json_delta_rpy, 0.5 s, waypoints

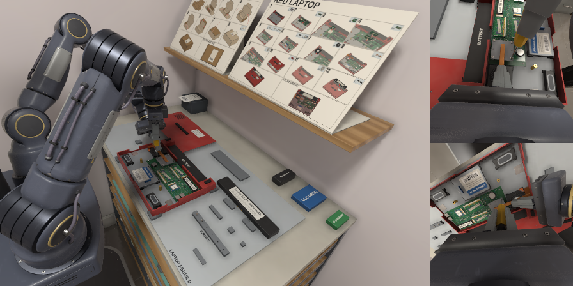R 423 72 140, 0 0 -100, 32 95 0, 16. L 449 113 49, 0 -71 -70, -100 -1 0, 0. Base. Camera 134 -632 620, 53 64 -55, 81 -58 10

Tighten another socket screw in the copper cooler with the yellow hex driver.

{"right": {"position": {"x": 1.1, "y": 1.1, "z": -1.7}, "rotation": {"roll": -0.1, "pitch": 0.1, "yaw": -69.1}, "grip": 0.00}, "left": {"position": {"x": -0.2, "y": -0.2, "z": -2.8}, "rotation": {"roll": 0.2, "pitch": 0.1, "yaw": 0.0}}, "base": {"forward": 0.0, "left": -0.1, "turn_left": 0.0}}
